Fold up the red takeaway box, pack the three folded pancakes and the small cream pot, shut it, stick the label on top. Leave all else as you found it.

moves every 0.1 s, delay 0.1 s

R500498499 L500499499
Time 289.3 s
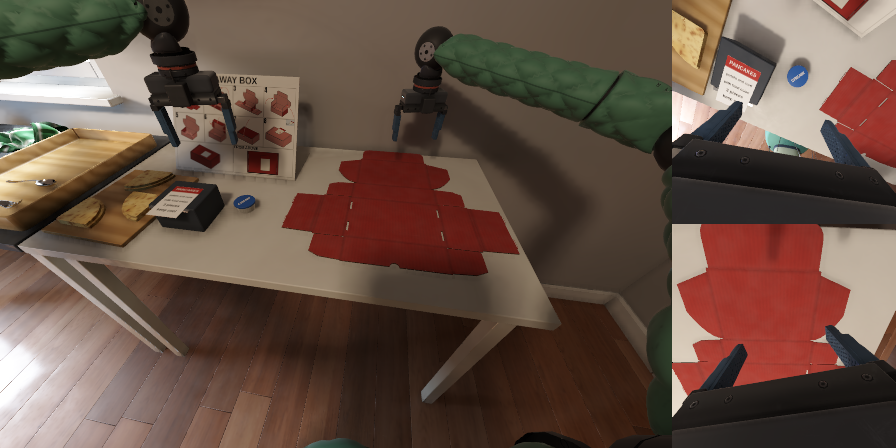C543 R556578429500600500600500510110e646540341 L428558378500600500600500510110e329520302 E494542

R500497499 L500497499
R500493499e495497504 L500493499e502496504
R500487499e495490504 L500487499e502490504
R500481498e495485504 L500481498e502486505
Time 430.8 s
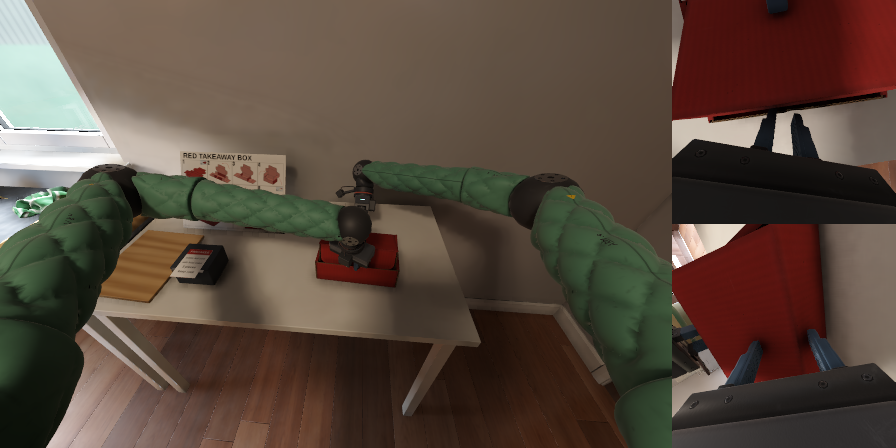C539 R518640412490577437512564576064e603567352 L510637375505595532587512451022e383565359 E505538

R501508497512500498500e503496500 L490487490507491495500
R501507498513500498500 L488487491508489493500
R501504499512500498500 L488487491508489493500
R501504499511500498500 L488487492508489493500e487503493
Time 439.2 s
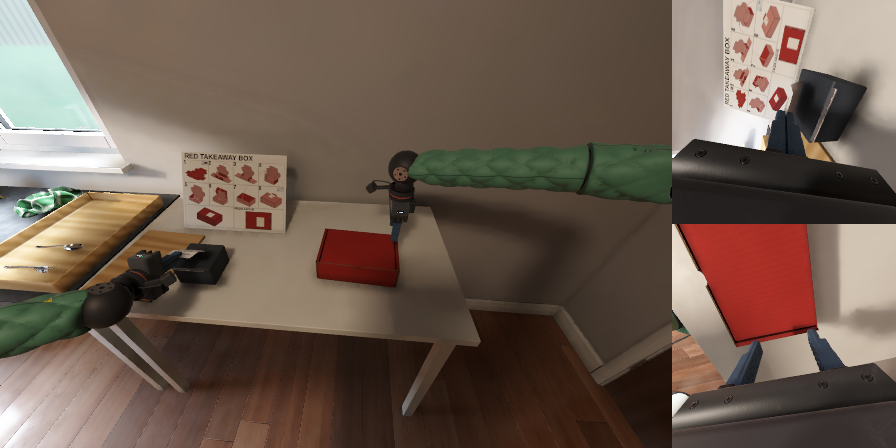C539 R544625400500600500515500599064e646542330 L389622376509531595497595469000e303560238 E505538

L547491523
L554497526501501500500
L555498525
L554498521e523495582
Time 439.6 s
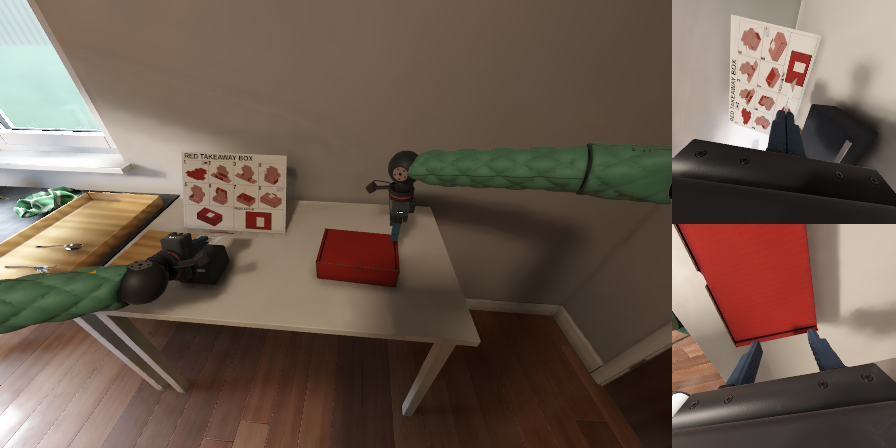C539 R544625400500600500515500599064e645542330 L408617386510531595497595469000e306558264 E505538

L555498518500501500500e529494580
L557497515e532495576
L556499511e536500571
L555500507e538501566
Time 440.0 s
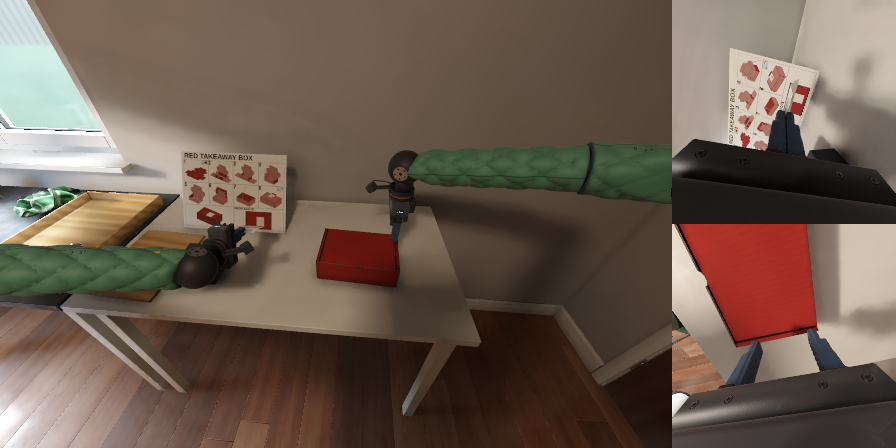C539 R543625400500600500515500599064e645542330 L432617394511531594497595469000e317556297 E505538

L554500504500501501500e540503560
L554500500e541505556
L553501497500501500500e543506552
L552500495e544507548
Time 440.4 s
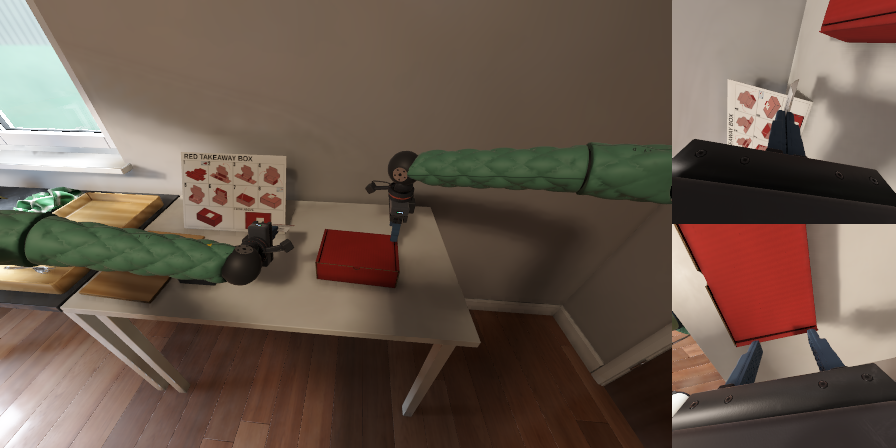C539 R543625399500600500515500599064e645542329 L455618396511531594496595469000e333557322 E505538

L551500494500501500500e545507544
L552502493e547510542
L552500494e550510540
L551501494500501500500e550509536
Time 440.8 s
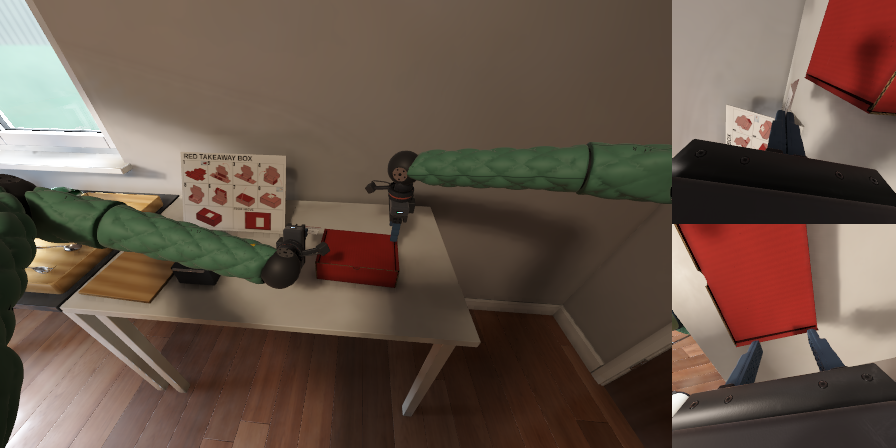C539 R543625399500600500515500599064e645542329 L477619394513531594496595469000e352560341 E505538

L551500493e551508533
L551500493e552511530
L550501494e552511527
L550501494500501500500e552512523
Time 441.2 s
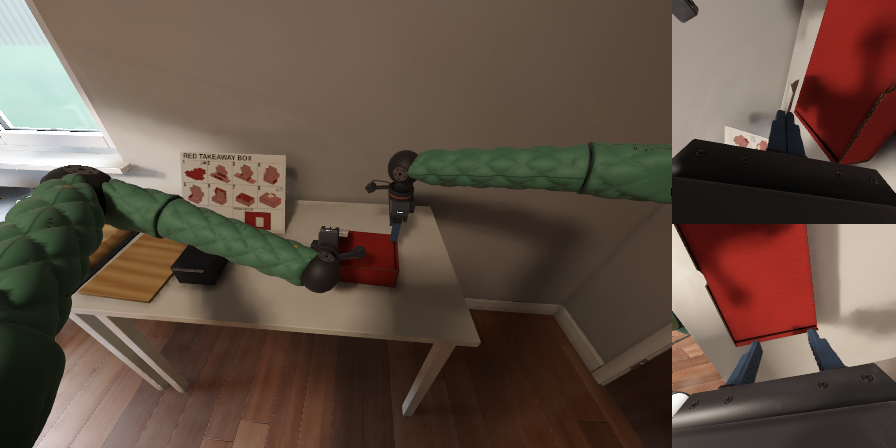C539 R543625399500600500515500599064e645541329 L499620392513531594495595469000e374564355 E505538

L549501494e550513519
L536500495e537509513
L513499497
L500499498
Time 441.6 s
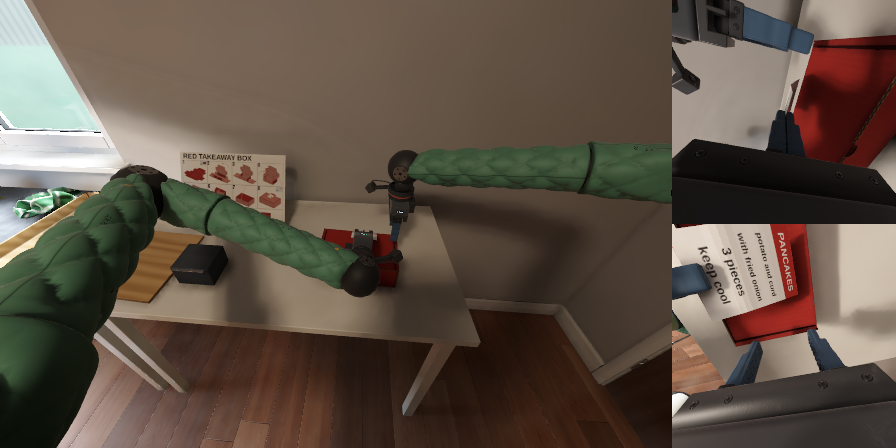C539 R543625399500600500515500599064e644541329 L519621390514531594495595469000e394568364 E505538

hold
hold
hold
hold
